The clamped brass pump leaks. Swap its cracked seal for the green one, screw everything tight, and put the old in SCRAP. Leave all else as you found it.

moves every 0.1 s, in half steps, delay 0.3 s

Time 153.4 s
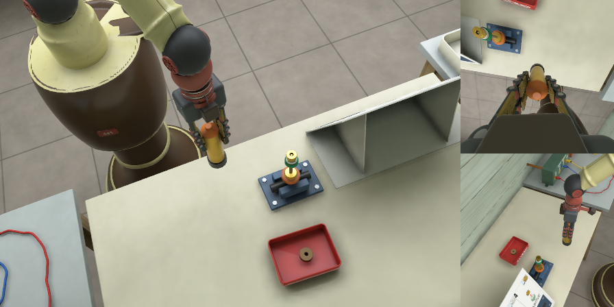C559 R469687368500600500416500446038e405558426

R586458492
R590468491
R590480491
R586492490
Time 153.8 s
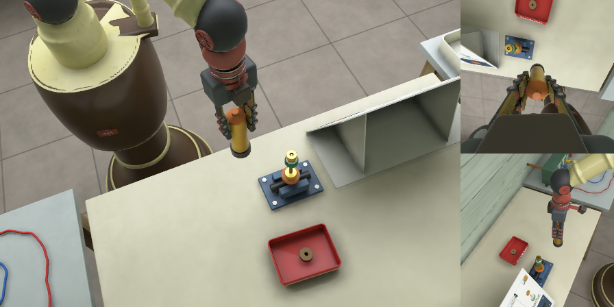C559 R486674367499600500416499446038e410559425

R573508492
R556518495
R532520499
R513516500
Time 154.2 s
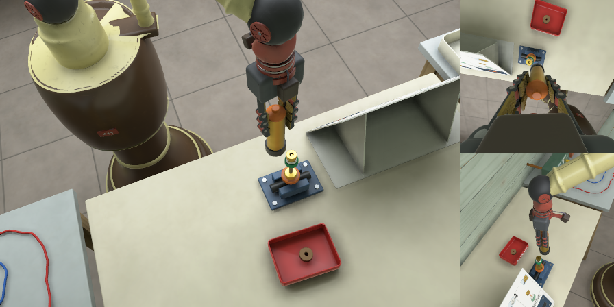C559 R506672364499600500416499446038e423565421

R499508502
hold
hold
R498496501
